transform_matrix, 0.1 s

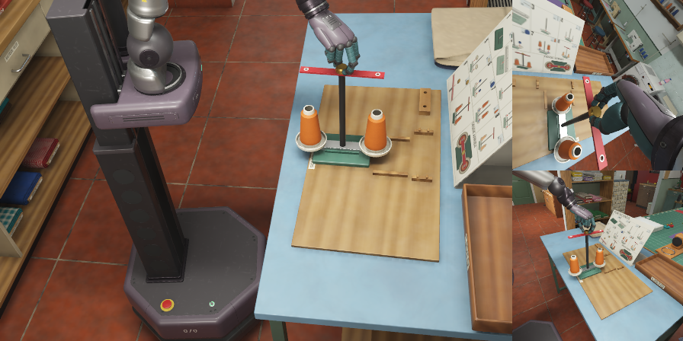R 531 -92 298, 3 -3 -100, 67 -74 4, 19, tips 14 30 124, 24 63 125, 5 65 125, -10 43 56, -22 42 51. Base. Camera 465 -1248 1186, -10 68 -73, 99 3 -11
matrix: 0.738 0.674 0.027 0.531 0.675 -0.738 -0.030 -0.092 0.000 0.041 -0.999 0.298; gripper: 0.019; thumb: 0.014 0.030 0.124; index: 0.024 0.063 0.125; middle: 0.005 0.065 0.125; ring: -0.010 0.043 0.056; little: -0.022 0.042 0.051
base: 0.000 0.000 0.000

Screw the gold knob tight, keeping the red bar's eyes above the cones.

matrix: 0.843 0.537 0.016 0.530 0.538 -0.843 -0.027 -0.093 -0.001 0.031 -1.000 0.298; gripper: 0.004; thumb: 0.019 0.056 0.114; index: 0.021 0.051 0.121; middle: 0.006 0.051 0.119; ring: -0.010 0.044 0.056; little: -0.021 0.042 0.051
